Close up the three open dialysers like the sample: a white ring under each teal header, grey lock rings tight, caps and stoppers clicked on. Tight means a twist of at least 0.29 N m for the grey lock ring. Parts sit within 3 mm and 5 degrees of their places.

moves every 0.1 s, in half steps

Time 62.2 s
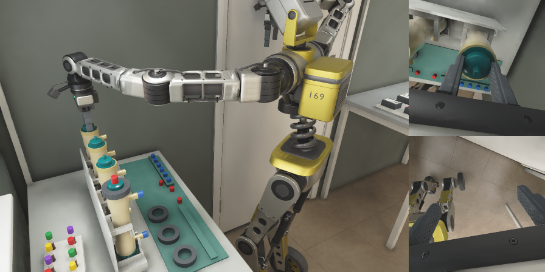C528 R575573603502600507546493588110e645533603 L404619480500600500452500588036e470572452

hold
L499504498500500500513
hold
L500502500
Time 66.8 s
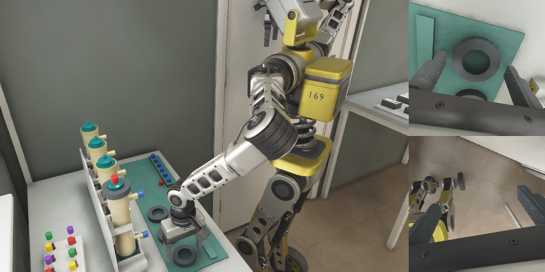C528 R575573603502600507546493588110e645533603 L489681403500600500412500452084e535573386

L500522500
L500512500
L500504500500500500471
hold
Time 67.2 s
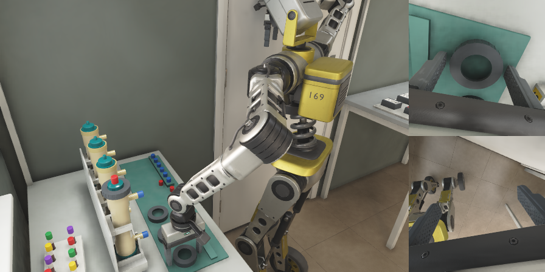C528 R575573603502600507546493588110e645533603 L489684403500600500412500452072e533575386

hold
hold
L500498500
L500484500
L500464500500498500500
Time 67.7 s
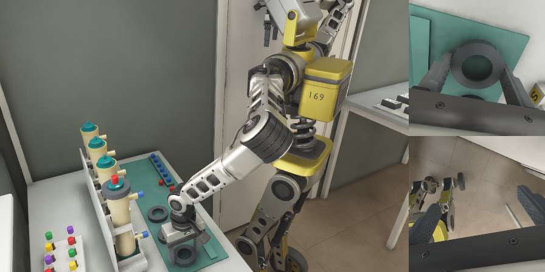C528 R575573603502600507546493588110e645533603 L489684403500600500412500452068e534574386

L497436507500486500500
Re498500501 L490416514500470500500e545480496
L482410523502444499500e539486499
Re500498500 L473412531503420501500e525496498
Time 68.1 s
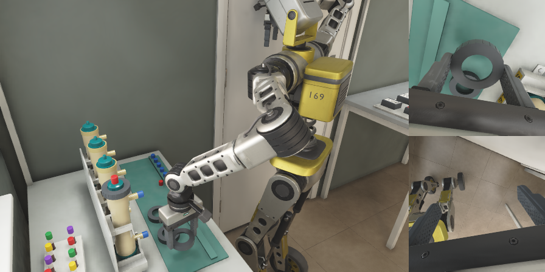C528 R575573603502600507546493588110e645533603 L487667406500600501425500434068e542570385

L468416539503406501500e513502501
L466418540503400501500e503506501
Re500496500 L466418540504400500500e493504500
Re499498498 L466418540504400500500e484504501
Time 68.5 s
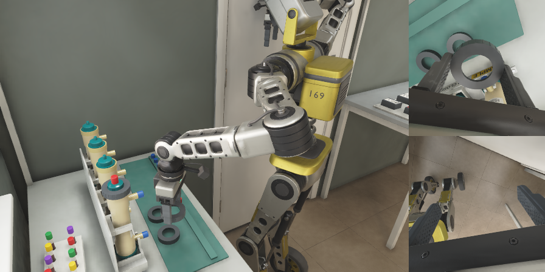C528 R575573603502600507546493588110e645532603 L480649414498600502486502401068e544571385

L466418543504400500500e478508499
L464418541504398500500e471506499
L466418540506400499500e465504501
L466420540506400499500e459502502
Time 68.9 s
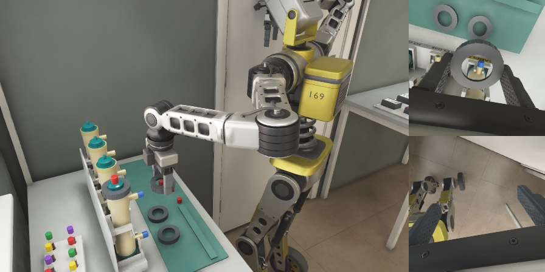C528 R575573603502600507546493588110e645533603 L473631422496600503556505417068e538572386

L461422536508400497500e449502506
L456428532508398497500e442498508
L448438526508398497500e436498512
L437448520507400496500
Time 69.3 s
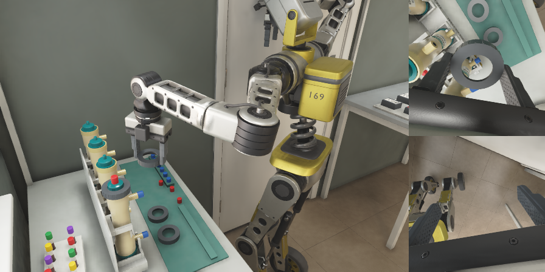C528 R575573603502600507546493589110e645533603 L463616429495600505597506477068e526572388

L425460512507400496500
L414472502508400497500
L408488492508408497500
L408500485508420497500
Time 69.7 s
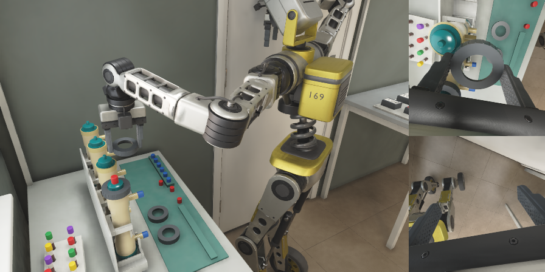C528 R575573603502600507546493588110e645533603 L448609430494600507592503540068e511570393

L427506485506442499500
L449508487502462499500
L474504493500482500500
hold
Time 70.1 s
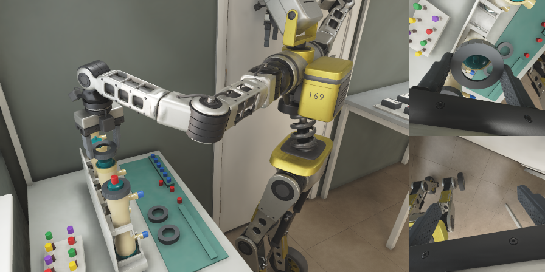C528 R575573603502600507546493588110e645533603 L434610428493599507570499572068e504570397

hold
hold
L502522496
L504540495
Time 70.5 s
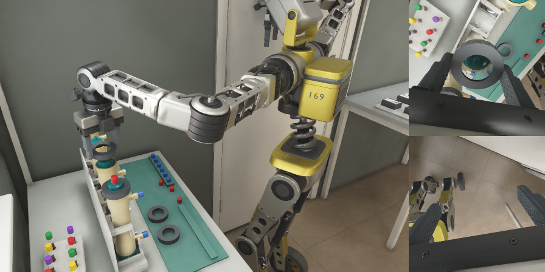C528 R575573603502600507546493588110e645533603 L434612427493599507570500572068e504570397

L503542498
L501532502
L499520503
L495508503
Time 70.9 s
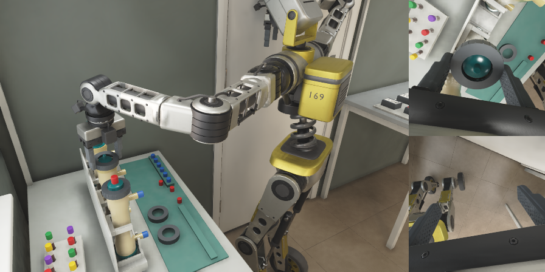C528 R575573603502600507546493588110e645533603 L434619427493599507570500572068e505570396

L495502503497498499500
L498504501495498496500
L500506500493500493500
L502506499492500491500
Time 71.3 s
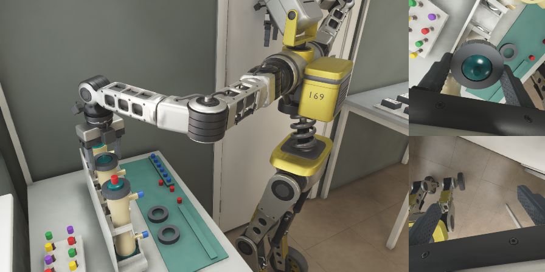C528 R575573603502600507546493588110e645533603 L434620428496600504569500572068e503571398

L502504499493500493500
L502506499494500494500
hold
hold
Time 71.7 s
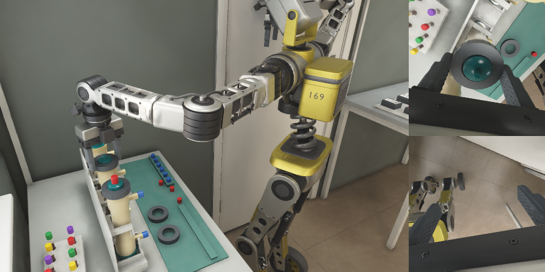C528 R575573603502600507546493588110e645533603 L434621428499600500569500572068e501571399

hold
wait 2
L502504499499530498500
L502504499499562498500
L502504499499588498500
